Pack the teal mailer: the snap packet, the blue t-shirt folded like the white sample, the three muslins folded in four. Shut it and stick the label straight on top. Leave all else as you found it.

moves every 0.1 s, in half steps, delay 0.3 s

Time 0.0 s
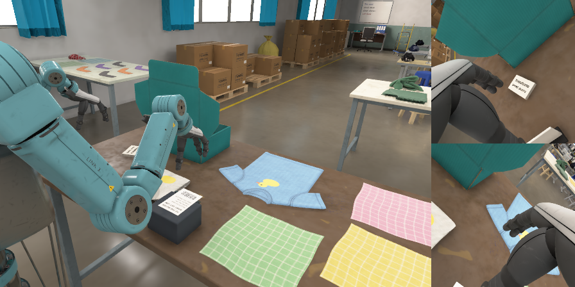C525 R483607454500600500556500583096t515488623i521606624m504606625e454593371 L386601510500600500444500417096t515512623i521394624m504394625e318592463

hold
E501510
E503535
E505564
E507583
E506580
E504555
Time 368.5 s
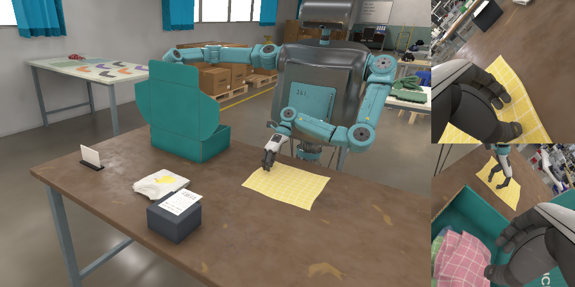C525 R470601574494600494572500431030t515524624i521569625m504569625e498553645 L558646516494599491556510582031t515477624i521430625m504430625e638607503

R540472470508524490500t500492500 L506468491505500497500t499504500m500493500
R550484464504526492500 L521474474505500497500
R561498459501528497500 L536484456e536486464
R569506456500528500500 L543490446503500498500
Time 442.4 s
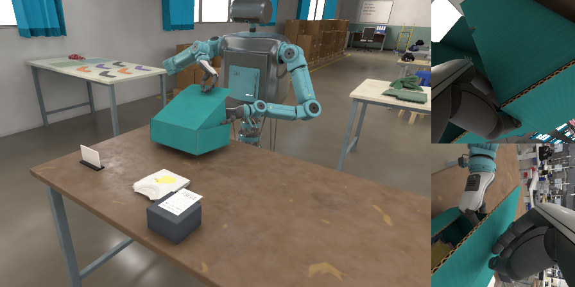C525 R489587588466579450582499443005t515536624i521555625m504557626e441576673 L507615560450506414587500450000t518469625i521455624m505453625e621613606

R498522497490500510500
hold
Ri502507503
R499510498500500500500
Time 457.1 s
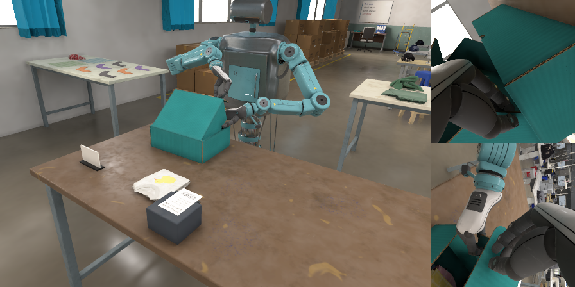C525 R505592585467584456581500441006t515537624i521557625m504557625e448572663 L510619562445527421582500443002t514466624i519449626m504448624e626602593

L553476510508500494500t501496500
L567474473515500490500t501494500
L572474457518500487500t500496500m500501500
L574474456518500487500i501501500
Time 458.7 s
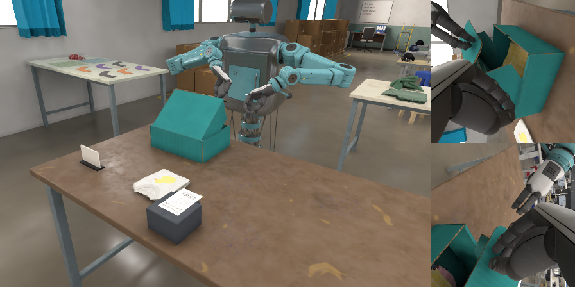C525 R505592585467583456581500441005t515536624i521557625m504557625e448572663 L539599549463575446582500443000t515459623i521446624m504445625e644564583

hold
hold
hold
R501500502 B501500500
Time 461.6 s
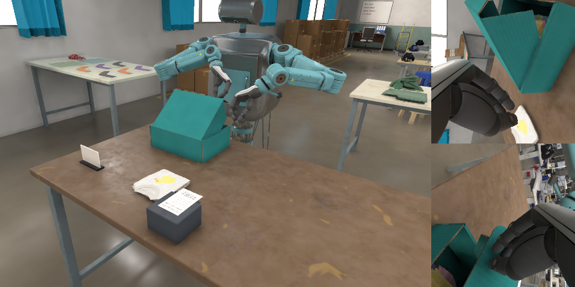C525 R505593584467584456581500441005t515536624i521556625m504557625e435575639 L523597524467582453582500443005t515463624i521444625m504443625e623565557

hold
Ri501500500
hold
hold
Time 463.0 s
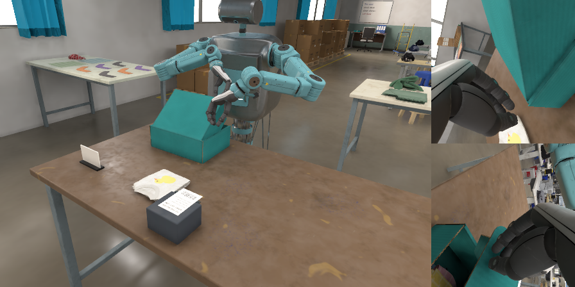C525 R505592585467584456581500441006t515536624i521557625m504557625e435575638 L501603525478592467586503450005t515463624i521444625m504443625e596571548

L424520499516492491500
Ri499500501 L428522501516492491500
L450532505514494493500
L475542510510498493500
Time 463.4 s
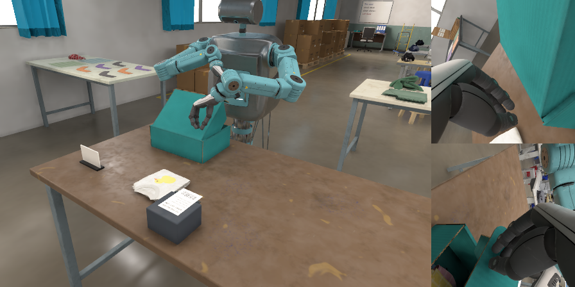C525 R505592585467584456581500441006t515536624i521557625m504557625e435575638 L484608525486597479589503454005t515463624i521444625m504443625e576572548

L488548511508500494500
L488548511508500494500
L488550511508500494500
Ri501500499 L489546512507500495500
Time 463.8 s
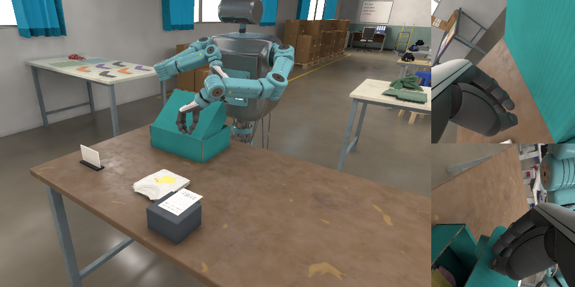C525 R505592585467584456581500441006t515536624i520557626m504557625e435575638 L474615527493599489591502458005t515463624i521444625m504443625e561571552

L496532512505500497500
L504516512e508504497
hold
hold
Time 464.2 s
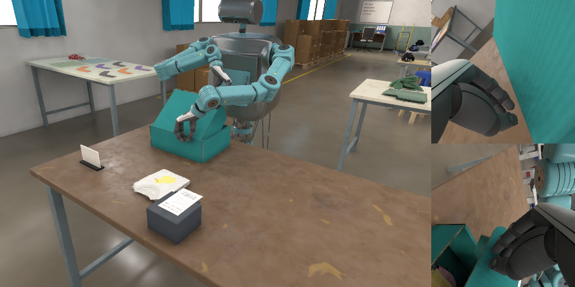C525 R505592585467584456581500441005t515536624i521557626m504557625e435575638 L471625530497600495591501458005t515463624i521444625m504443625e554574555

L500500500
hold
R500502500
R499512498495492503500
R497522495492486506500
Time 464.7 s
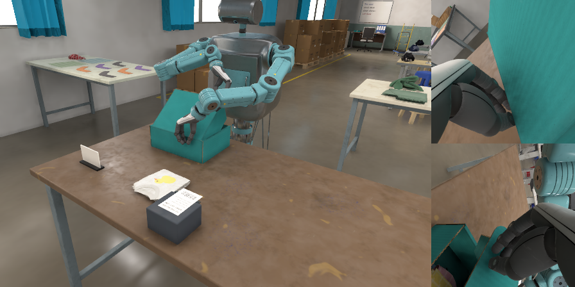C525 R505593585467584456581500441005t515536624i521556625m504557625e435575638 L472627531497600496591501458005t515463624i521444625m504443625e555575555

R497524495487486506500i500501501
R498520497486488507500
R497518499486490507500
R496516498486492507500t501501500
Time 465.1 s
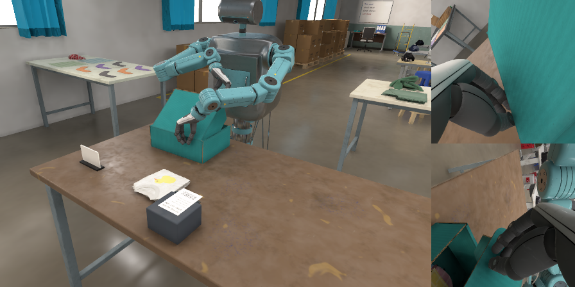C525 R504595584468581450584500446005t515536624i521556625m504557625e434576640 L472627531497600496591501458005t515463624i521444625m504443625e555575555

R496518498484492509500
R498520497484492509500
R498520497486490507500
R496520498486490507500
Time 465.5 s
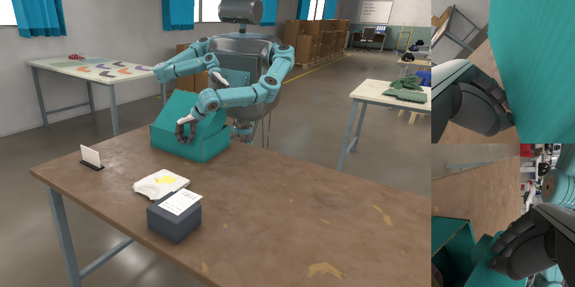C525 R504598583468573439588500452005t514537624i521557626m504557625e432579644 L472627531497600496591501458005t515463624i521444625m504443625e555575555

R496520498486492507500t501500501
R496522498485492506500
R496522498485490506500t501499501
R495522496483490507500t501499500
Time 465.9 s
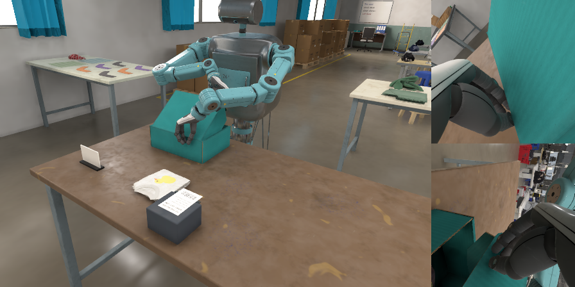C525 R503602582468563430591500458005t515538624i521557626m504557625e430583648 L472627531497600496591501458005t515463624i521444625m504443625e555575555

R495528493483492507500
R493534493483492507500 Li500499500
R494534495489494505500t501498500
R495528496
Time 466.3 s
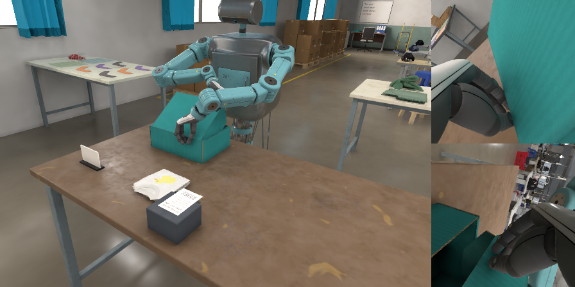C525 R503606582470553420594500465004t515538625i521557626m504557625e429587654 L472627531497600496591501458005t515463624i521444625m504443625e555575555

R498516497t501497501
Rt501497501
Rt501496501 Lt501500500
Rt500498500
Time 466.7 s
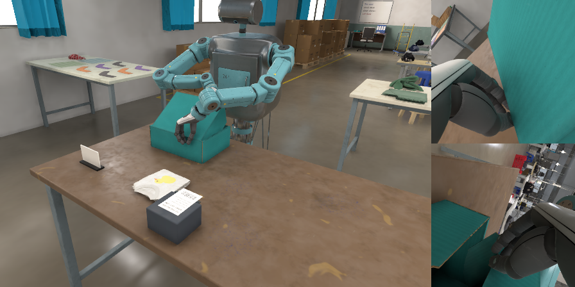C525 R502612581471547416595501468004t515538624i521557626m504557625e429591660 L472627531497600496591501458005t515463624i521443625m504443625e555575555

R500498500t499500500 L498498501i501500501
R503488505t499502500 L497484499
R507478510 L499468498
R506478513 L499452503
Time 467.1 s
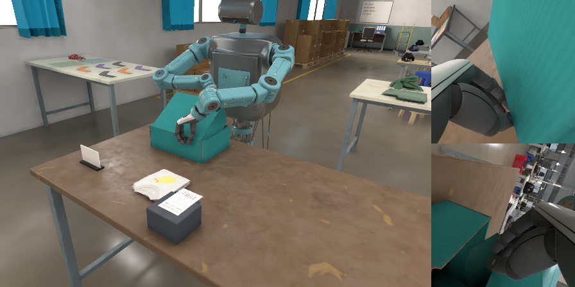C525 R502612581471547416595501468007t516535625i521557626m504557625e429591660 L472627531497600496591501458005t515463624i521443625m504443625e555575555

R507482510 L502446513498500501500
R503490505m500499500 L509450530495502503500
R501496502 L518460543493506505500i499500499
R500498500 L521468551492508506500
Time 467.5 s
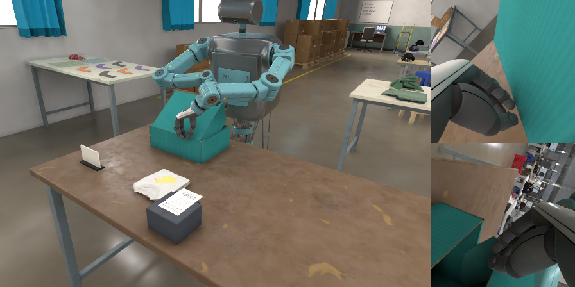C525 R503608583471547416595501468005t516537625i521557626m504557625e429590659 L472620532497600496591501458005t516463624i522443626m504443625e556573554

L522468553492506506500
L529464555495504503500e547490487
L536460558
L538458559
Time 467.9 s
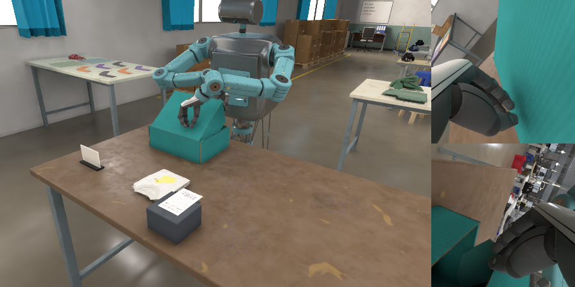C525 R504607584471547416595500468005t515537625i521557626m504557625e429590658 L475611541493599490589502454005t516463624i521443625m504443625e565572550

L537464557
R498504497 L526484541
R497506495 L515504521
R495508493t497499500 L508516511
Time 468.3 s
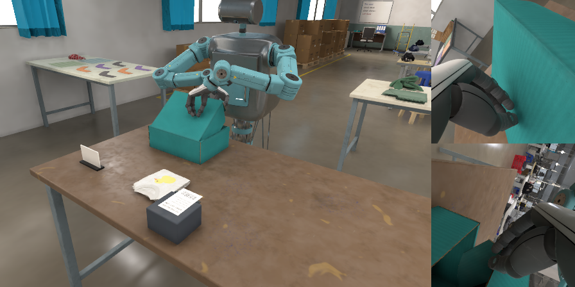C525 R504607584471547416595500468005t516537625i521557626m504557625e429590659 L482602553492599488589502454005t516463624i520443625m504443625e575570548

R495508493 L507520510i501500501
R494510492t495498500m499500501 L506524513
R491514487t493497500 L508526511
R489514484 L508530511i502499501
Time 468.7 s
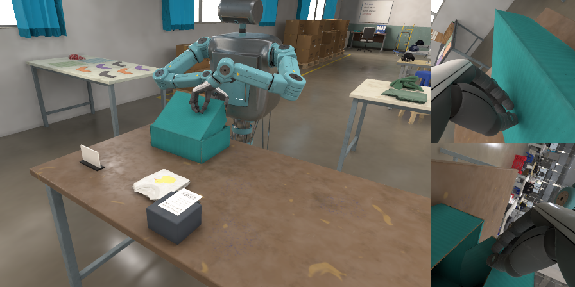C525 R503609583471547417595500468003t519538625i521557626m504556625e429590659 L485601557491599488589503454005t516463624i520443625m504443625e579570548

R491512484t490497500 L508530511
R495504489497500499500t489497499m500501500 Li502498501
R497502495 L502510503i501498500
Rt496497500m501501500
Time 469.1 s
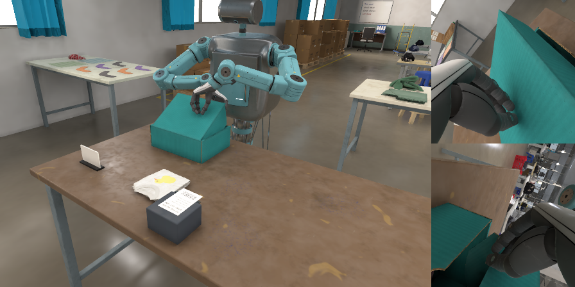C525 R502613581471547417595500468004t517538624i521557626m503556626e429592661 L486604559491599488589502454004t516463624i521444626m504443625e580571548

Rm501501500 Li501498500
R498500497t498496501 L501508502
R499510498e499498498 L503514505
R501518502t499496502e499504503 L507522510
R502518503t499496502e502508506 L507524510i500498501
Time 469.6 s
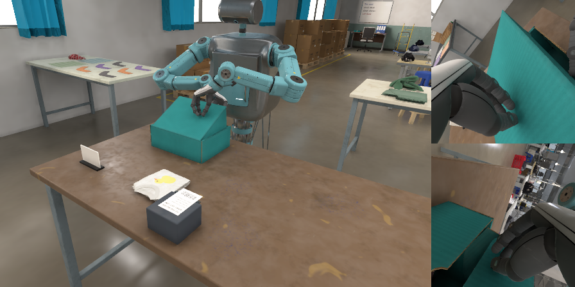C525 R502614581472547416595500468004t512538623i521557626m504557626e429592661 L486605559491599488589502454004t516463624i522444625m504443625e580572548

R502512503t499496502m500499500e503508508 L507524510
R502508503e502506506 L506522508
R502508503e502506506 L505524507
Re499504503 Li500498500
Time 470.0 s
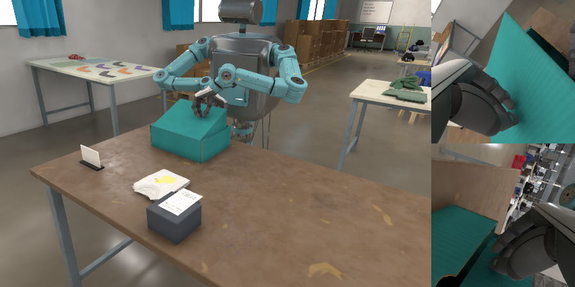C525 R503617582472547416595500468005t514537624i521557626m504557626e429593662 L487608560491599489589502454004t516463624i522444625m504443625e581573548

hold
R498498497t497498500
hold
R499498498m499500500
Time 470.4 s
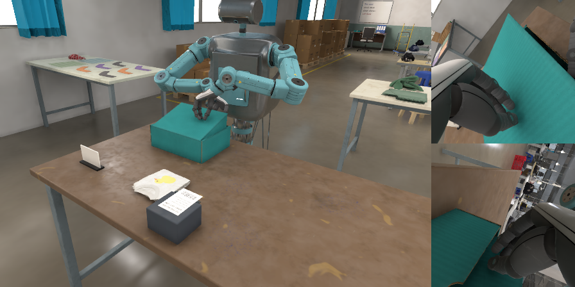C525 R503618583472547416595500468006t516536625i521557626m504557625e430595663 L488610562491599489589502454005t516463624i521443625m504443625e582575549

R503494505t497498500
R507490514
R513488518
R510488518502500499500t497498500 L498508501i500499501
R497476517512504496500t501501500m501500500 L499510503
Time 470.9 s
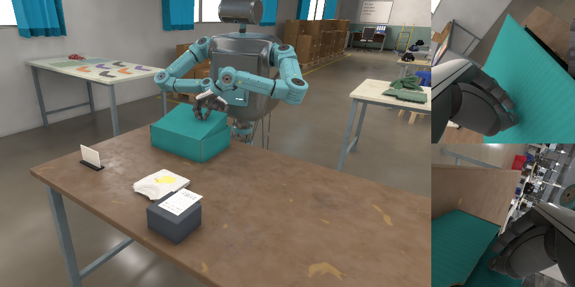C525 R504618584472547416595500468006t516536625i521557626m504557626e430595663 L488611562492599489589502454005t516463624i521443625m504443625e582575549

R480462514523508491500 L501514502
R471456511528510488500t502502500 L501514502
R471458511530510487500 L501514502
R471458511531512488500 L499516503
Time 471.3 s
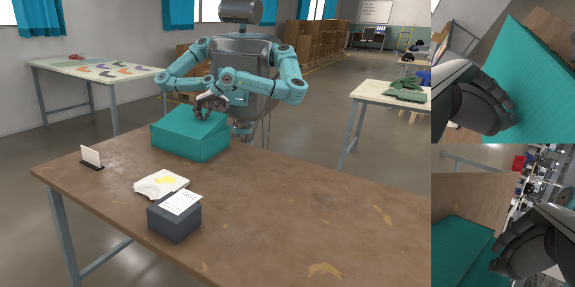C525 R505615587471550418594500467007t513535625i521557626m504557626e430594662 L488611562492599489589502454005t516463624i521443625m504443625e582575549

R468460510529512489500 L499516503
R450482508528512488500 L501514502
R429506506529512485500 L501512502
R417518504527512483500 L499512503
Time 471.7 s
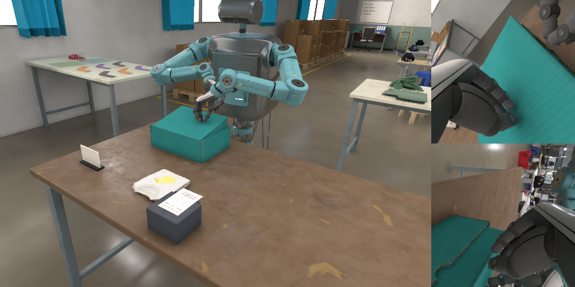C525 R499607590471569433591499459005t515537625i521557626m504557626e425584658 L489614562492599489589502454005t516463624i521443626m504443625e583576549

R417520504527512483500 L498514501i501498500
R417518504529512485500 L500514500
R423518505527512486500 L500512500
R453522503519508489500 L501510502
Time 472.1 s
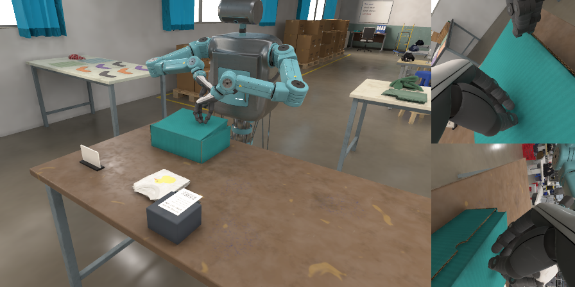C525 R485606592474583451587499452005t515537625i521557626m504557626e418575666 L489615563492599489589502454005t516463624i521443626m504443625e583577550

R484528501511504492500 L500510500
R499530503508500494500 L500510500i500499501
R502528503507500495500 L500510500
R501524502505500497500 L500510500
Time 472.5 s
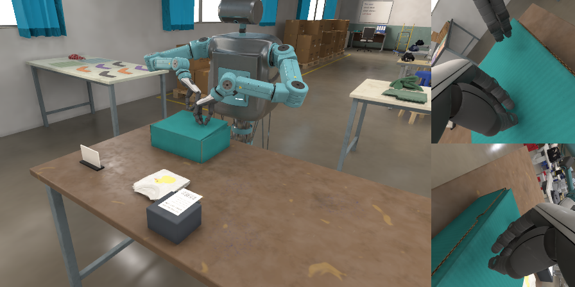C525 R471611594480593469583500445005t515537625i521557626m504557626e414571675 L489617563492599489589502454005t516463624i521443625m504443625e584578550

R501518502 L499508498
R503512501 L499508498
R500512500 L500510500
R500512500 L500510500i500499500
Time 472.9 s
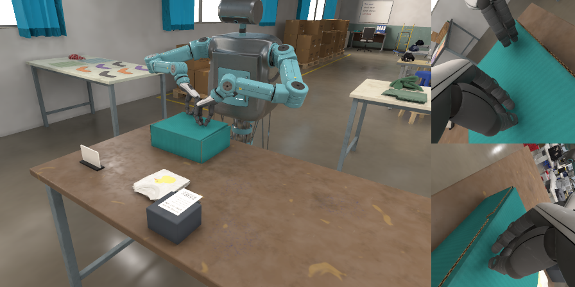C525 R471617595483595474583500445005t515537625i521557626m504557626e415573676 L489618563492599489588502453005t516463624i521443626m504443625e584579550

R500512500
R500508500 L499504498
hold
Li500501500
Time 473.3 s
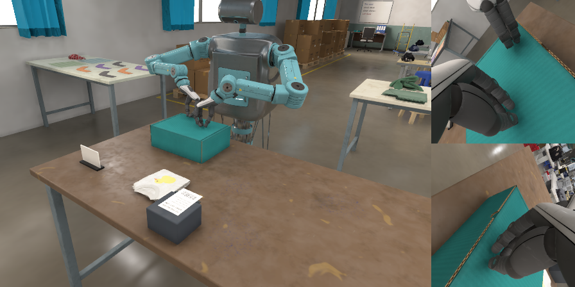C525 R471619595483595474583500445005t515537625i521557626m504557626e415574676 L489620563492599489588502453005t516463624i521443626m504443625e584579550

hold
R500498500i500500499 L500498500
R498486501 L502486499
R497472502 L503472498
R495466503e493474500 L505464497
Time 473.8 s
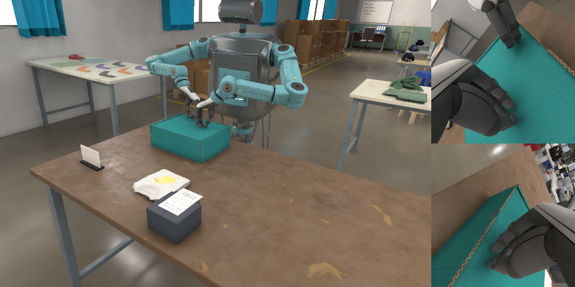C525 R471620595483595474583500445005t515537625i521557626m504557626e415575676 L489620563492599489588502453005t516463624i521443626m504443625e584579550

R493466505i500500501 L508466494498498501500t500503500i500497499m500497500
R490468507500504500500 L519472485498488508500t500509500i500492499m500491500
R486470512500506500500 L528478473497478517500t500514500i500486500m500486500e559492501
R487472516500508500500 L534480469498474521500t500512500m500488500e571494504
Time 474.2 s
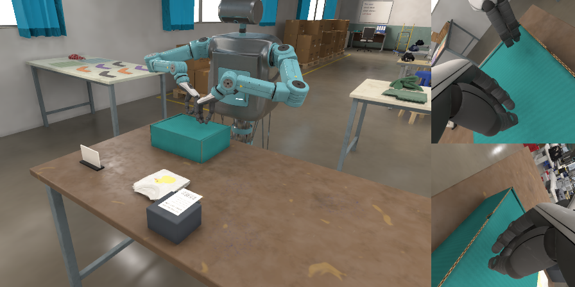C525 R470615595483595474583500445005t515537625i521557625m504557626e414572676 L490614563492599489589502454005t516463624i521443626m504443625e584577550

R484472516500508500500 L535482470498472521500i500492500
R483472514500508500500 L534482469498472521500i500497500
R483472514500508500500 L534482469498474521500
R484472516500508500500 L534480469498474521500
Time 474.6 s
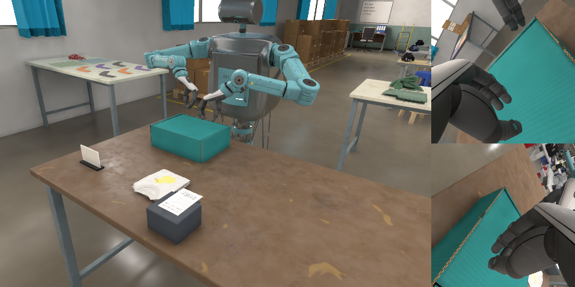C525 R468608598482595475581500441005t515537625i521557626m504557626e413568679 L495609557482597485594512468031t515476624i521430625m504430625e595575550

R484472516500508500500 L534482472496472519500
R484472516501508502500 L533482470495472521500
R484472516502508499500 L533482470496472522500
R483474514500508500500 L534482469498472521500
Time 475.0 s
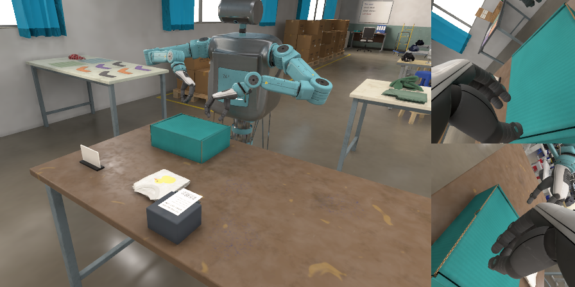C525 R464602601480595475577499436005t515537625i521557626m504557626e411564683 L502605550471593478595526487034t515478624i521428625m504428625e609575553

R485474513500508500500 L534482469496474519500
R484472516500508500500 L533482470496474519500
R484472516500506500500 L533482470496472522500
R484472516500508500500 L533482470496472522500
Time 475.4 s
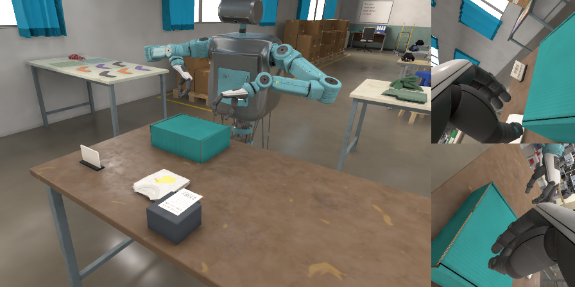C525 R461596605479595477573500432005t515537625i521557626m504557626e411561688 L509601543462587469591541505034t515478624i521428625m504428625e620575558

R486472515502508499500 L533482470498472521500
R483472514501508502500 L533482470496472519500
R483474514501508502500 L533482470496472519500
R484474516500508500500 L531482471496472522500
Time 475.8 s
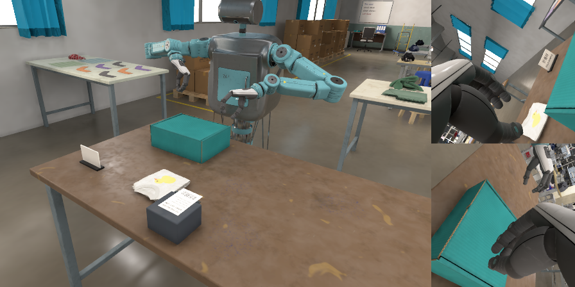C525 R457590608478595478569499428005t515537625i521557626m504557626e410558692 L516597537456580459581555521034t515478624i521428625m504428625e629575564

R484472516500508500500 L531482471496472522500e515514521
R484472516500508500500 L531482471495472521500
R483472514500508500500 L533482470496472519500
R483472514500508500500 L533484470498472521500
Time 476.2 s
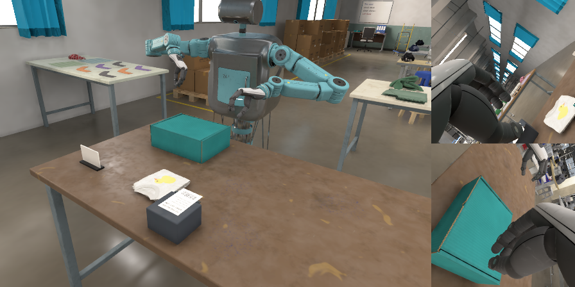C525 R454584611476595480565500424005t515537625i521557626m504557626e410555696 L523593530454572448565567535034t515478624i521428625m504428625e633578569

R485474513500506500500 L529484472496474519500
R491484508500504500500 L519490482496484512500
hold
R500500500 L499500498500498500500
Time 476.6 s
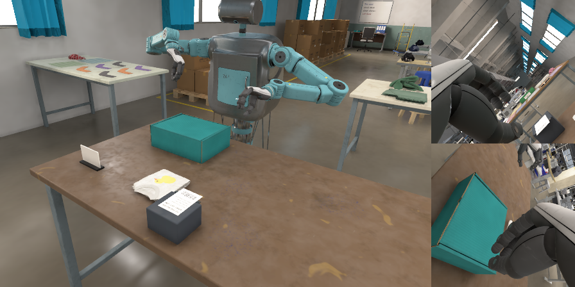C525 R450578615475595481560500420005t515537625i521557626m504557626e411552700 L530588523455564437546577545034t515478624i521428625m504428625e635582574

hold
hold
B501501499
B507506489
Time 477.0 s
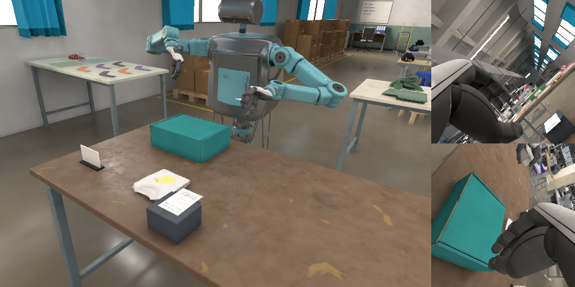C525 R449577615475595481559500420005t515537625i521557626m504557626e411551702 L531587522456562435541578546034t515478624i521428625m504428625e635585575

B517516473
B528526456
B535533446
B537533445
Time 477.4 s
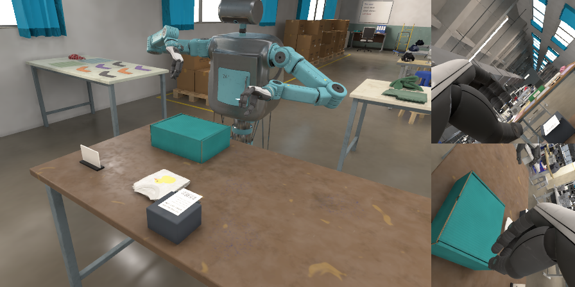C525 R449577616474595481558500418005t515537625i521557626m504557626e412551702 L528587520455561435542579545034t515478624i521428625m504428625e634585573

B532529452
B522520466
B509509485
hold
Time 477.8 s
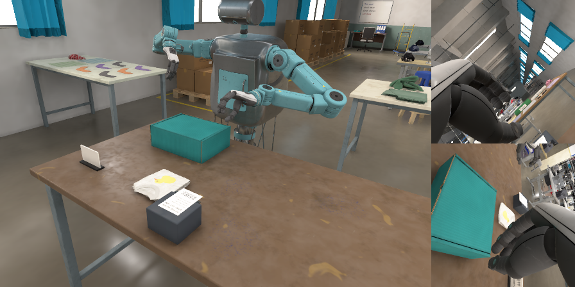C525 R444577610472595486544500410005t515537625i521557626m504557626e420551702 L507588503445562444549578538034t515478624i521428625m504428625e620585542

hold
hold
hold
hold
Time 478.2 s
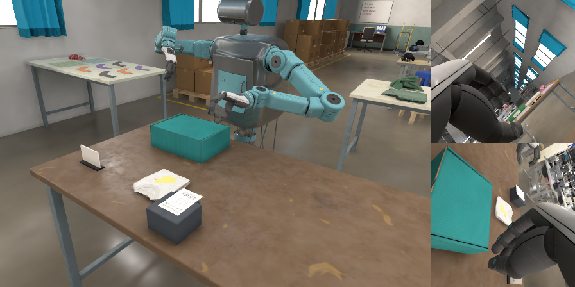C525 R442577610471595487540500408005t515537625i521557626m504557626e424551702 L501587500443562446551578536034t515478624i521428625m504428625e614585529

hold
hold
hold
L496522475499496501500t500499500
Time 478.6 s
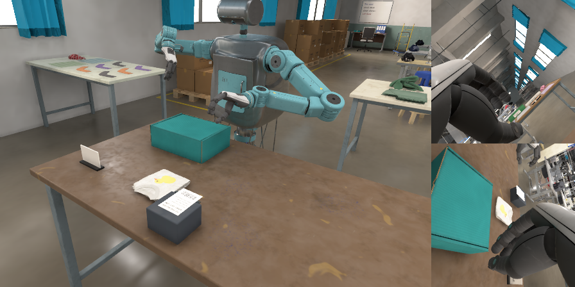C525 R442577610471595487540500408005t515537625i521557626m504557626e424551702 L501587500443562446551578536034t515478624i521428625m504428625e614585530

L491544451499492504500t500494499i500504499m500502499
L487554440497490506500t500498500i500502500m500502500
L487554440497490506500t500496500i500503500m500501500
L487554440497488506500t501490498i499506499m500503500
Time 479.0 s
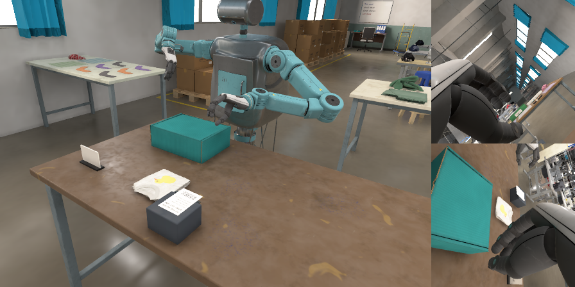C525 R442577610471595487540500408005t515537625i521557626m504557626e424551702 L500590497443561444549579536034t515477624i521428625m504428625e613586530

L489552438497488506500t500499500i500501500m500500501e464548521
L489552438497490506500t499504501i500499501m500501501e461544522
L489552441497490506500i500497501e456546525
L489552441497488506500e447546528
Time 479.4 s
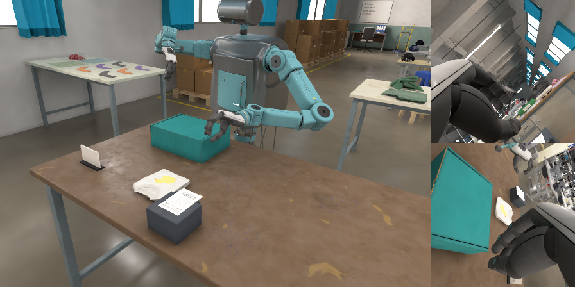C525 R442577610471595487540500408005t515537625i521557626m504557626e424551702 L498602484445558439543582539022t516470623i521434625m504431625e607598535

L489554441497488506500e442544528
L487552440497490506500e433542529
L489552438497490506500e426538527
L489552438497488506500e424526518
